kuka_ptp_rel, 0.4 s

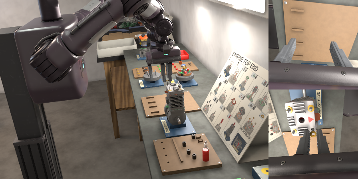R joints 124 5 -113 94 -68 32 87, 453 27 200, 0 0 -100, -100 -1 0, 13. L joints 125 49 -131 112 -70 15 58, 453 254 129, 0 0 -100, 100 1 0, 69. Torso joints 753. Base. Camera 278 -1108 630, 3 93 -38, 99 -8 -11

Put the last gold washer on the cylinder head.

R: PTP_REL {A1 -0.26, A2 -0.29, A3 -0.32, A4 -0.38, A5 0.20, A6 -0.08, A7 -0.64}
R: GRIP(9.0)
L: PTP_REL {A1 -0.01, A2 -0.04, A3 0.03, A4 0.01, A5 -0.01, A6 0.01, A7 0.05}
